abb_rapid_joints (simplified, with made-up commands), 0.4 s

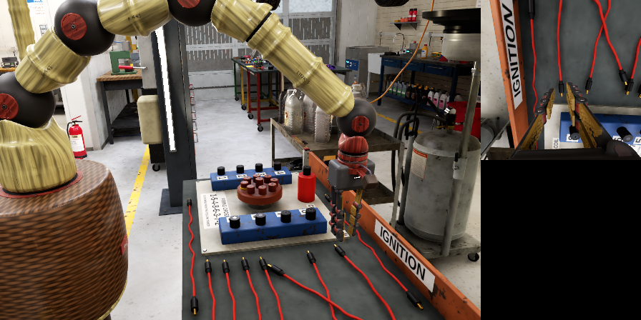R joints 5 49 19 65 4 48 -109, 754 -52 81, -1 5 -100, -98 -19 0, 26. Torso joints 336. Base. Camera 479 -814 548, 3 94 -34, 100 -5 -4
MoveAbsJ [5.4,48.7,18.6,65.3,4.2,47.9,-109.4], v10, fine, tool0;
g_MoveTo 26.2;
Set_torso [336.3];
Set_base [0.0,0.0,0.0];

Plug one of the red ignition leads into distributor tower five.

MoveAbsJ [5.5,50.7,19.3,64.5,4.3,46.2,-109.6], v50, fine, tool0;
Set_base [-0.1,0.1,0.0];
